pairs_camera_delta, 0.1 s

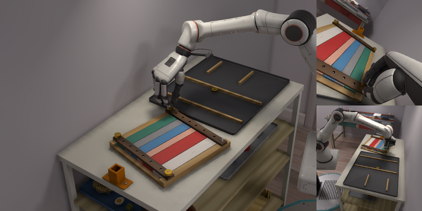R 48 -18 1922, 2 84 54, -80 33 -50, 9, tips 21 51 177, 33 81 178, 9 81 178, -14 57 94, -30 56 85. Base. Camera 1132, -4 -83 -55

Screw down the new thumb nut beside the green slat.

position x=-2 y=+0 z=+1 rotation rx=-1.5 ry=-14.7 rz=-10.2 grip=-1 thumb thumb_x=+0 thumb_y=+1 thumb_z=+0 index index_x=+0 index_y=+0 index_z=+1 middle middle_x=+0 middle_y=+0 middle_z=+0 ring ring_x=+0 ring_y=+0 ring_z=+0 little little_x=+0 little_y=+0 little_z=+0 | base forward=+0 left=+0 turn_left=+0.0
